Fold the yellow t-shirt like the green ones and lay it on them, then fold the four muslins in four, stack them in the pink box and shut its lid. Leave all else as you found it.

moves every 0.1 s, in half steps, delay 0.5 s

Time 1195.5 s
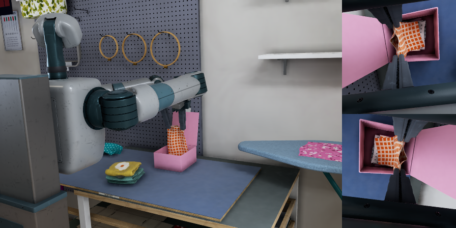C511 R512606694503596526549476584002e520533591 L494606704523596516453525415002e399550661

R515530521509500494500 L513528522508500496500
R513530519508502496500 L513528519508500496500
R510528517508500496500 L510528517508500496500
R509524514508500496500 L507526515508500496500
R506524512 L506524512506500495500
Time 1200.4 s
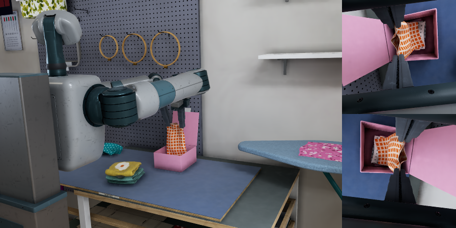C511 R511601692504596528550474583002e523530588 L492601702523596516453525415002e397546662

R484472471495500504500 L482474474493500502500
R485472474495500504500 L483474475495500504500
R485472477493500502500 L487474478495502504500
R487474478 L487474478
R487476478496498502500 L488476479496500502500
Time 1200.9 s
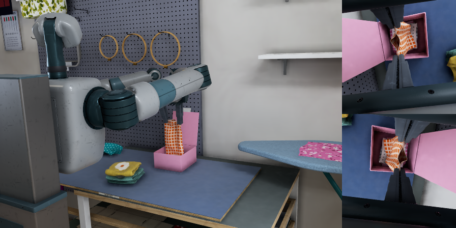C511 R508595687501597523550479584002e524525587 L489595697520597512452520415002e396544663

R488478479496498502500 L488476479496500502500
R489480482 L489480482496500502500
R491482486496500502500 L490482483
R493486490
L495492494499500502500
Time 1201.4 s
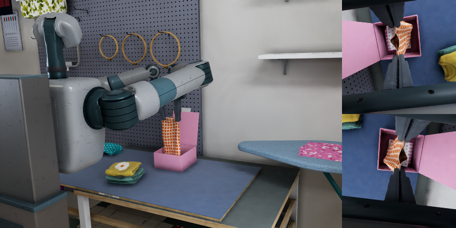C511 R505590682499598520550483585002e525522585 L487590693518598508451516414002e394542664

hold
hold
hold
hold
hold
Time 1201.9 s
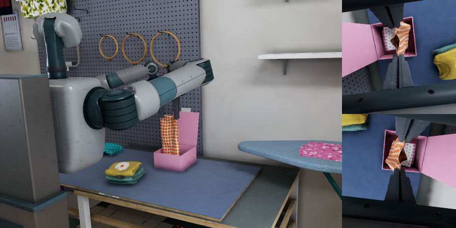C511 R503587679498598518550485585002e526520584 L485587690517598507451514414002e393541664

hold
hold
hold
hold
hold
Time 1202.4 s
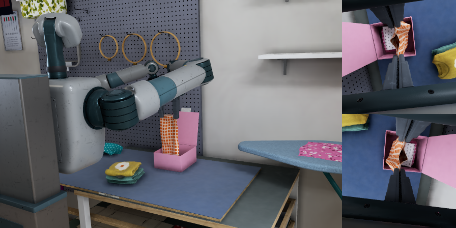C511 R503587679498598517550486585002e526520584 L485587690517598506451514414002e393540664

hold
R500502500 L498502499
R502506504502500501500 L502508501
R504512508 L502514504
R506514509 L502518504
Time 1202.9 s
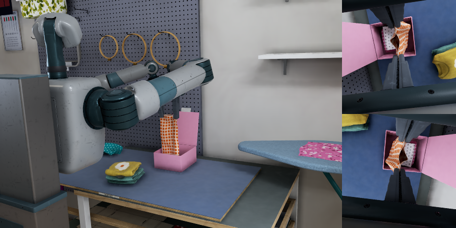C511 R503587679498598517550486585002e526520584 L485587690517598506451514414002e393540664

R504518508 L502520504
R504520505 L500522503
R502524504 L500524503e507508498
R502526504501500498500 L502526504
R504528505 L504526505501500498500
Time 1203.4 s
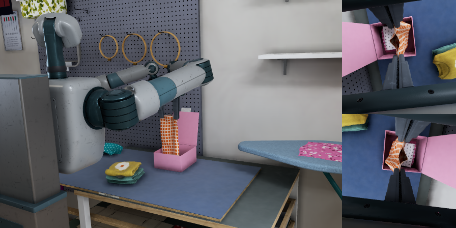C511 R503587679497598518550486585002e526521584 L485588690517598506451514414002e394541664

R505528506e491516508 L505528506
R507530508503500500500 L506528509502500497500
R507530510504500498500 L507528510504500498500
R508528513 L508528513505500496500
R508528516505500496500 L511526516505500496500
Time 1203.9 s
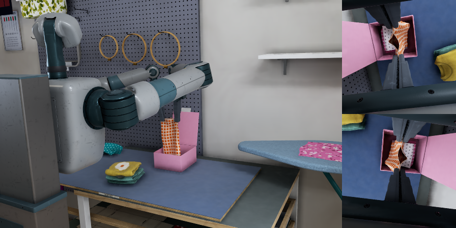C511 R504592681497598518550486585002e525523585 L486593691517598506451514414002e394543664

R511526518505500496500 L512526521505498496500
R513526522506500495500 L513524522505498496500
R515524523506500495500 L512524524507498498500
R515524523508500496500 L514522525508500496500
R515522526508500496500 L514522525508500496500
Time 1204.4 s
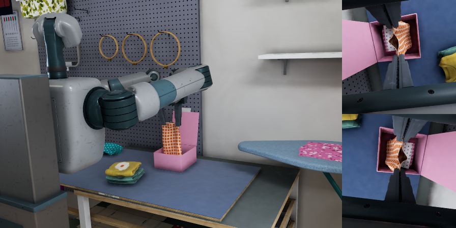C511 R506598683498598520550484585002e525526586 L487598693518598508451516414002e394546664

R517522527508502496500 L515522526506500495500
R515522526 L517520525506500495500
R517520527506502495500 L517520527508500496500
R517520527506500495500 L517518527508500496500
R517518527508500496500 L516518529508500496500
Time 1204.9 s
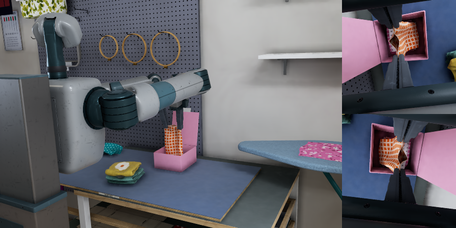C511 R508603688501597523549480584002e524530588 L490604698520597511452520414002e396548663

R517518527508500496500 L514518528508498496500
R518518526508500496500 L515516526508498496500
R518516526508500496500 L515516526508500496500
R515514526509500494500 L517514527506500495500
R515514526509502494500 L515514526508500496500
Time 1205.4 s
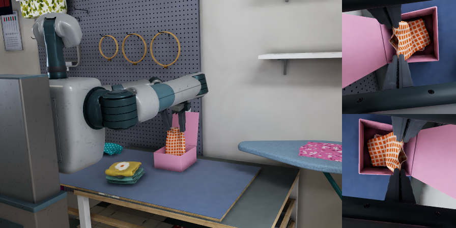C511 R512608694503596527550475583002e521534590 L493608703523596516453525415002e399551661

R514516525509502494500 L515514523509500494500
R515516523508500496500 L513514522509500494500
R513514519508500496500 L512514521
R511514518508500496500e475516517 L510514520506498495500e521506488
R510514517506500495500 L510514517506498495500
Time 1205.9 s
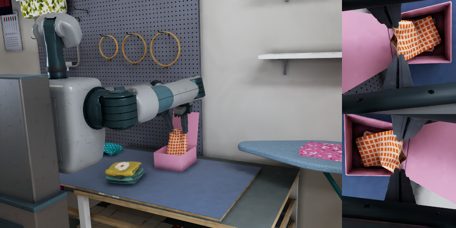C511 R515612699505595532549470582002e518538593 L496612709525595520454530416002e402552659

R509514514506500495500 L509514514508498496500
R508514513506500495500 L509514512508500496500
R507514510508502496500 L507514510508500496500
R506512509 L506512509
R504508505 L504508505
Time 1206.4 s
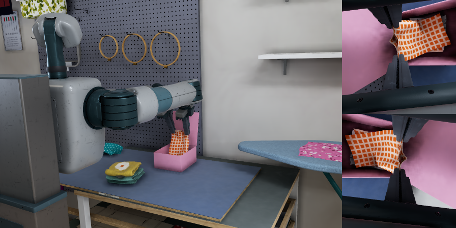C511 R518615704508593537548464580002e516541594 L499615714528593524455535418002e405554658

hold
L498500499501500498500
L497498498
hold
hold
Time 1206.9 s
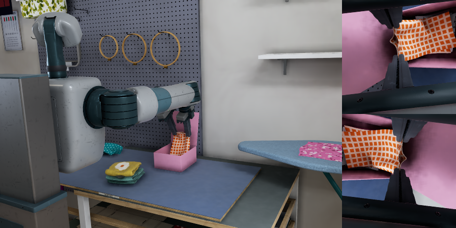C511 R520618707511591540547460578002e514543595 L501618717530591529456540419002e405556657

hold
hold
R500500497504500498500 L498500499504500498500
R498504499506500495500 L498504499508500496500
R500508500512500491500 L500508500512500494500
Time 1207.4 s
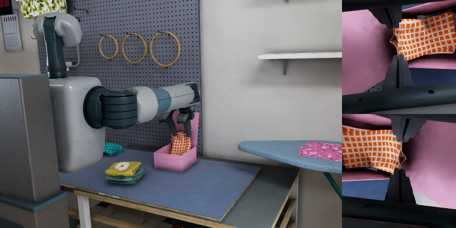C511 R520619708511591541548459578002e514544596 L502619718531591529457541420002e406556657

R500512500516500489500 L500512500514500491500
R501516498518500489500 L499516502516498489500
R498518499518500489500 L498520499517498487500
R498520496518500489500 L497520498518498489500
R495522494517500490500 L496522495518500489500
R493522492516500492500e513508489 L496522492516500489500
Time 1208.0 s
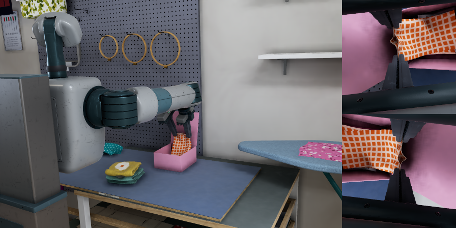C511 R520620708513589543547456577002e515544595 L502620718532589532457544421002e404557658

R493520492515500493500 L496518492514500491500
L496512492
hold
R498500496
L500498497
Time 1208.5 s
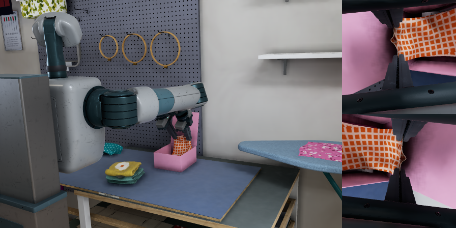C511 R521624708520582554543443570002e520544591 L502624718538582543462556427002e396563660

hold
hold
hold
hold
R496498492497500500500 L496498492499500502500e506494499
R494498488496500502500 L493498485496500502500
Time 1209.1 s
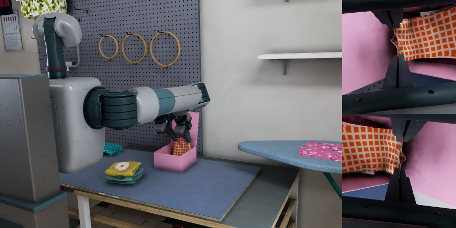C511 R520627708522578558542438567002e522545590 L501627717540578547464561429002e392567661

R493498482493500502500 L491498478495500504500
R491498478492502504500 L489500474494500505500
R491500476490502503500 L489502472491500506500
R487500473489502504500 L486502472490500507500
R486504472489500504500 L484502471490500507500
R484506471491500506500 L483506470491500506500
R483510470491500506500 L481510469492500507500
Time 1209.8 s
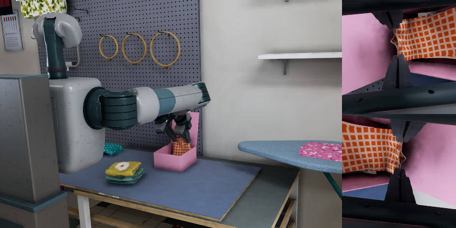C511 R519627706521580556542440568002e523544589 L501627716539580546463559428002e392566661

R482514467492500504500 L481516469491500506500
R482520467492500504500 L481520469491500506500
R479524467491498506500e501510498 L481524469492502504500
R481526469491498506500e499510502 L481524469492502504500
R481526469 L481526469494500505500
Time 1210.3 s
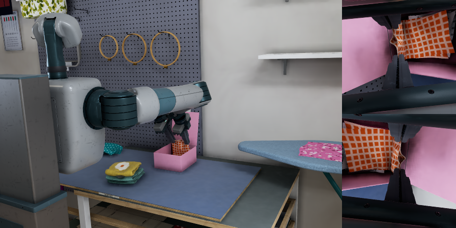C511 R517628702519584551544446572002e524543589 L498628710536584541461553425002e391565662

R481524469494500505500 L483524470494500505500
R483524470495500504500 L483524470495500504500
R483526470495500504500 L483526473495500504500
R483526473493500502500 L483526473495500504500
R485526474 L483526475495500504500
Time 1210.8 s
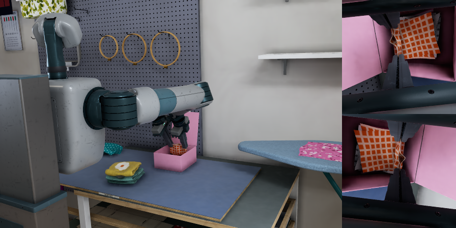C511 R514632696516587546545452575002e525544587 L495632705533587536459548422002e389567662

R485526477495500504500 L485524477
R487524478496500502500 L487524478496500502500e497508498
R488522479496500502500 L487524478496500502500
R488522479496500502500 L488522479495500504500
R489522482496500502500 L489520482
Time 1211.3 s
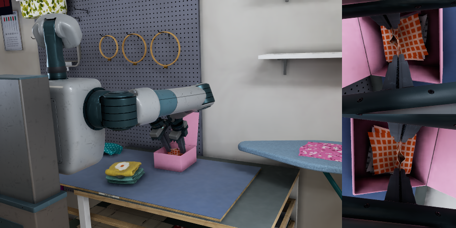C511 R511637691514589543546456577002e527545586 L492637699531589533458544421002e387570662

R490520483496500502500 L491518486496502502500
R491516486496500502500 L492516487496502502500
L494510491
hold
L498500496
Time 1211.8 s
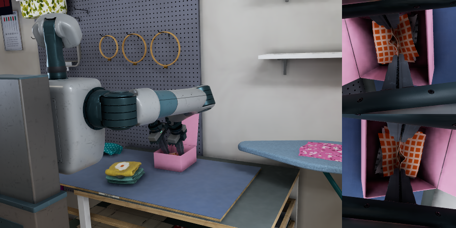C511 R508642687513591540547459578002e527547586 L489642696529591530457541420002e385572662

hold
hold
hold
hold
R500498500
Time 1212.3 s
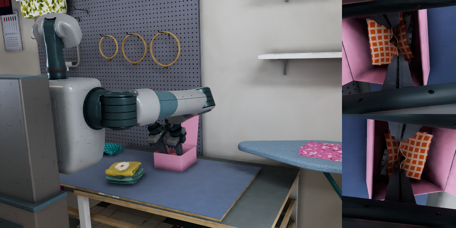C511 R507645685512591539548461579002e527549585 L488645694529592528456539419002e385573662

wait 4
R498498496499500502510 L500498497500500500510
R496496495499498502509 L498496496497500500509
R498496493498498503500 L496496495
R496494492496498502506 L496494495496500502506
R496494492495500504500 L495494494496500502500
R496494492495500504505 L495494494495500504504
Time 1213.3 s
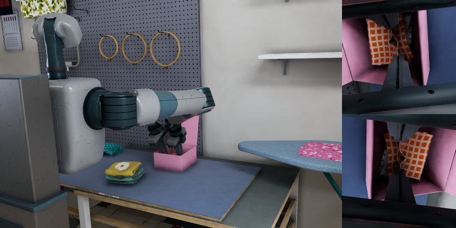C511 R507645685512591539548461579002e527549586 L488645694529592528456539419002e385573662

R496494492
R496496492496500502500 L498496493496500502500
L496496495
hold
hold
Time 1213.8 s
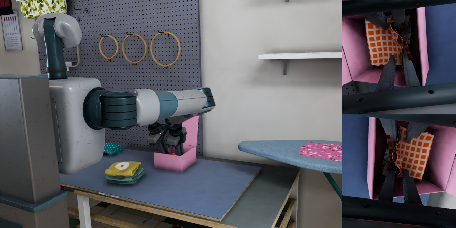C511 R507645684510592537547463580017e527549585 L488645693528592526456537418018e385573662

hold
hold
R498498496498500503500 L499498494496500502500
R496498492492498507500 L496498492491500506500
R496498489487498508500 L496498489488500509500
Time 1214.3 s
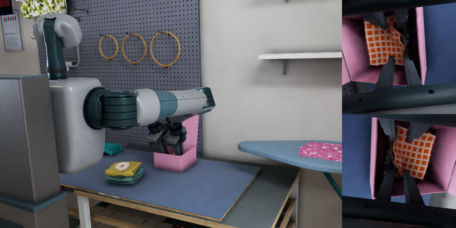C511 R506644683509593535548466581022e527549585 L487644693527593524455534417022e386572662

R494498488483498510500 L492498487484500511500
R492498487482498511500 L491498486481502513500
R491496486479500512500e472512521 L491496486479502515500
R491496486478500513500e467512525 L492494487477502515500
R492490487477500515500 L492490487477500515500
R491472488478498513500 L494472488478500513500
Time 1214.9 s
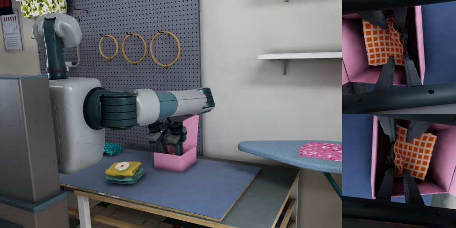C511 R506644683506595532548469582022e527549586 L487644692525595521454530416022e387572662

R494452491481498513500 L494454488482502511500
R495434494486498509500 L496436492487502508500
R498424496 L498426496
R500422497 L498422499
R501422498500500500500 L500422500
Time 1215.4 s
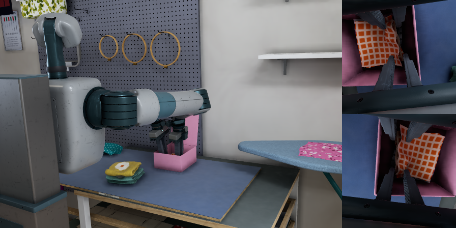C511 R505644681498598518550485585022e523551589 L486644690516598507452514414022e393569660

R500426500501500498500e501458498 L500424500
R500428497502500497500 L500428500503500500500
R498432499 L498434499
R498438496504500498500 L497438498504498498500
R497446498 L497446498e496470505
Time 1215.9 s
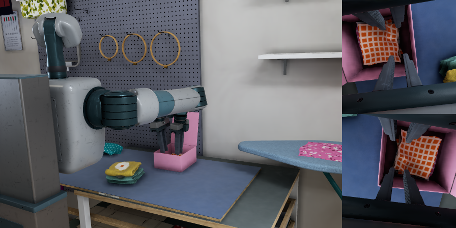C511 R504633680492599509550496587022e520547591 L485633689511599498450504413022e398563660

R498454496 L498452496
R500466497 L498466496501500498500
R500480497
hold
hold
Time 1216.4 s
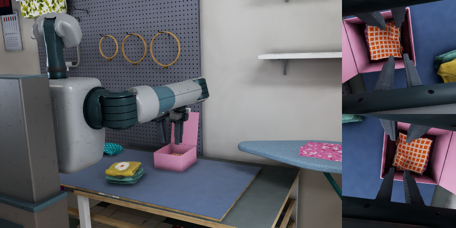C511 R505620680494599510549494587022e522538590 L485620689511599500451505413022e397557661

R500498497501500498500
hold
hold
hold
R494498495502506501500 L484492491498500499503
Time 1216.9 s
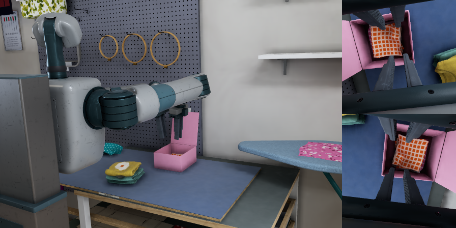C511 R504614680494599511550493587022e523535589 L485614689512599501451506413022e396553662

R488498493502512504504 L469488482495502496504
R482500491504518505500 L450482473490502493500
R478500489505522506505 L438478467487504491503
R476502489507524508500e515498486 L427476464486504489500
R477504488508528509500 L418478462484504488503
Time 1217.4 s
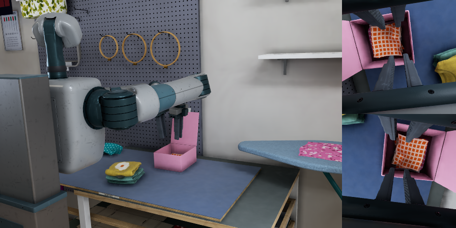C511 R505614680494599512550493587022e524535589 L485614689512599500451506413022e396553662

R475504487508528509500 L413478463482502484500
R474504488510530510504 L409478465480502480503
R474506488512530511500 L407478468481502476500e367530512
R474508491512530514500 L404478472480502473503e365532505
R474510491512528514500 L406480476480502473500e365530498
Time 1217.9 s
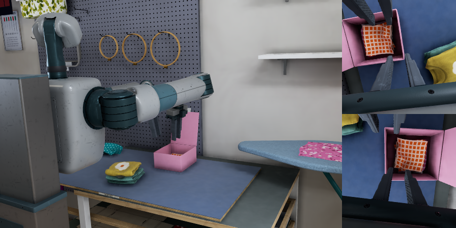C511 R501615679493599515560492579029e526534586 L475611684517598494450504414032e383555666

R477510491512528514503 L409480478482500474500
R479510492511526513500 L413484483483500475500
R482508491511524513500 L419486485485500477504
R485508494510520510500 L427488488487500478500
R486506495508518509500 L437490491489500482500
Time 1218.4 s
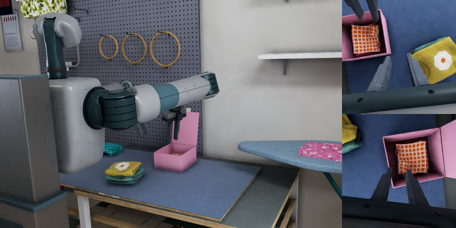C511 R497616677490596524576492565033e531534582 L458607678531593483449501414038e359560670

R491504496 L456492495491500488500
R495502496 L475496497495502494500
hold
L500498497
hold
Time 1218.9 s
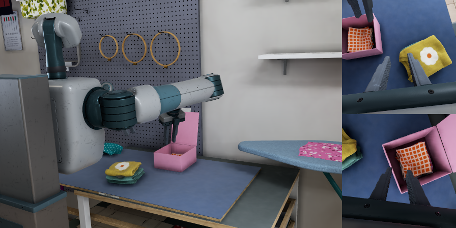C511 R493618676487594533586494551036e535535578 L442605675546585474449501414042e334566667

hold
hold
hold
hold
R502498497
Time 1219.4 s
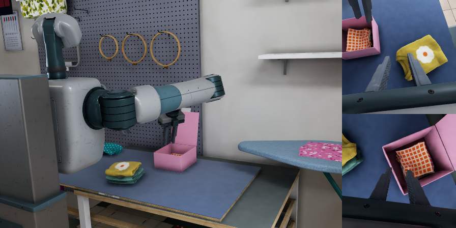C511 R492619676486593535588495548036e536536577 L438604675549582471449500414042e327567665

L501498496
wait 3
B500501500
L501498498 B500505500
B500514500
B500524500
B501535500
B501543500
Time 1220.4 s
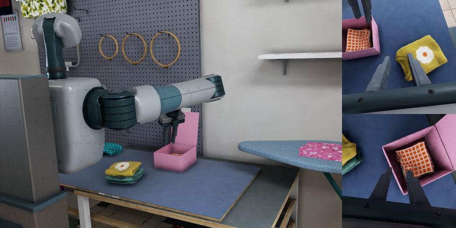C511 R492619676486593535588495548036e536536577 L438604675549582471449500414042e327567665

B501551500
B501557500
B501563500
B501567500
B501570500
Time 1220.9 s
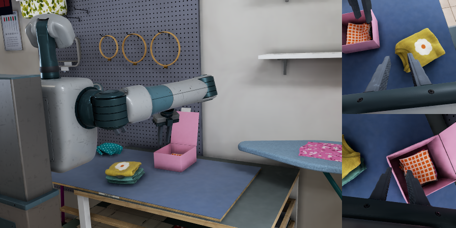C511 R483619681486593535588495548036e529536581 L429604680549582471449500414042e319567669

B501571501
B501570501
B501567500
B501564500
B501559500
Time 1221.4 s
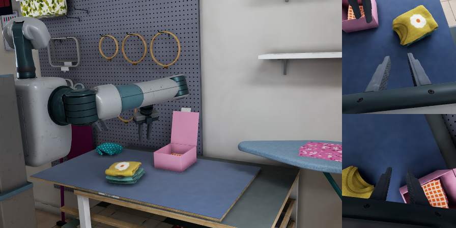C511 R455619698486593535588495548036e502536597 L401604697549582471449500414042e293567685

B501553500
B501546500
B501537500
B501528500
B500518500
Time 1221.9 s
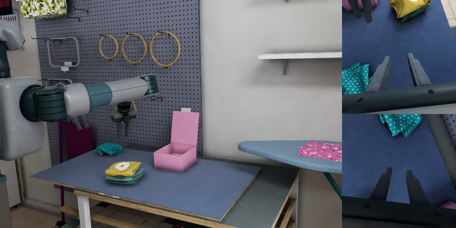C511 R423619717487593535588495548036e471536616 L369604716549582471449500414042e262567704

hold
hold
hold
hold
hold
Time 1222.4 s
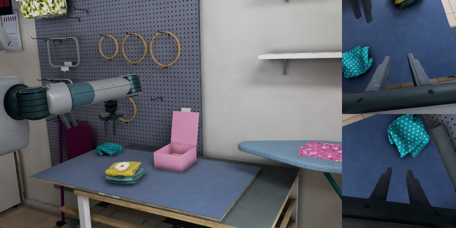C511 R406619728487593535588495548036e452536628 L352604727549582471449500414042e242567716

hold
hold
hold
hold
R500502497 L500502497
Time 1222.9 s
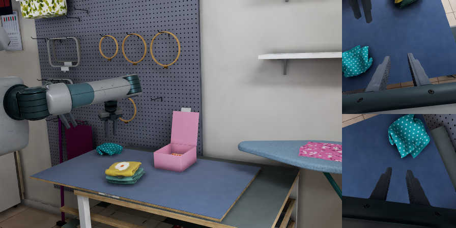C511 R406619728486593535588495548036e450536629 L352604727549582471449500414042e241567717

R500512497e498520503 L500512497e506516502
R500530497e498536503 L500530497e506534502
R500548497e498556503 L501548498e506552502
R501564498e498568503 L501564498e506564499
R501566498e496570505 L501566498e506564499
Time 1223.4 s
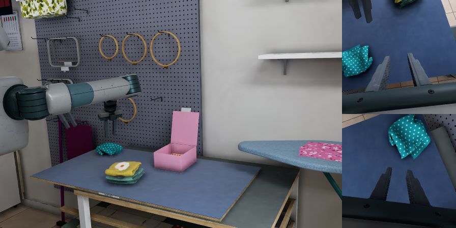C511 R405619728486593535588495548036e450536629 L351604727549582471449500414042e240567717

R500564497e496566505 L500564497e506562499
R500556497e498560503 L500554497e504558501
R500554497e498562503 L500554497e504560501
R500552497e498562503 L500552497e506558502
R500546497e499558502 L501546498e506556502
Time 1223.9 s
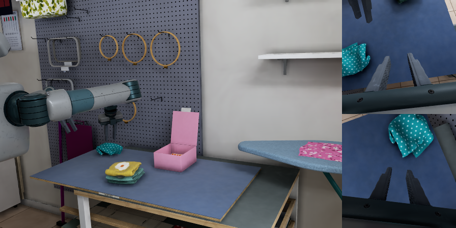C511 R405626728486593535588495548036e450542629 L351611727549582471449500414042e240573717

L501530498e508540503
hold
R501502498
hold
hold
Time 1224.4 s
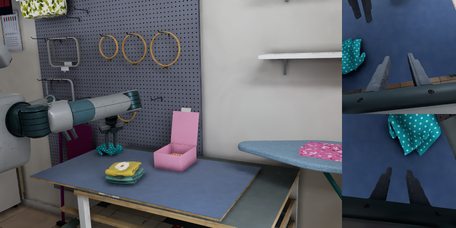C511 R405639728486593535588495548036e450554629 L351624727549582471449500414042e240585716

hold
R500500497
hold
R503500502500506500500
R510502510497514500500
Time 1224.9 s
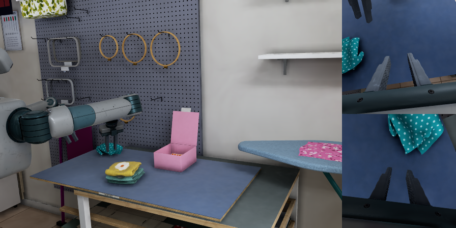C511 R405641728486593535588495548036e450558629 L351626727549582471449500414042e241590717

R515504521494522501500
R519508529493528500500
R523510537493534500500
R524514542493538500500
R524516548492542501500
R525520553490544500500e432520559
R522522558492544501500e426522560
